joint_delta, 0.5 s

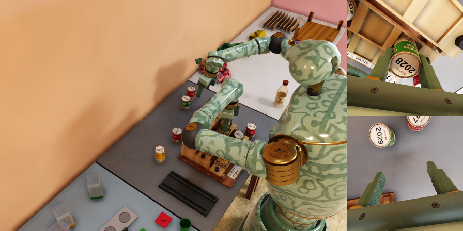R joints 102 37 -101 87 -125 83 30, 619 -203 126, 22 0 -98, 0 -100 0, 73. L joints 86 3 -85 98 113 -118 -24, 413 -63 124, 0 -1 -100, 38 -92 0, 44. Torso joints 215. Base. Camera 38 891 1142, 41 -59 -70, -81 -58 2

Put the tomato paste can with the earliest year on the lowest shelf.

R498497501487504497491500 L509500501502510498504511 B500500500
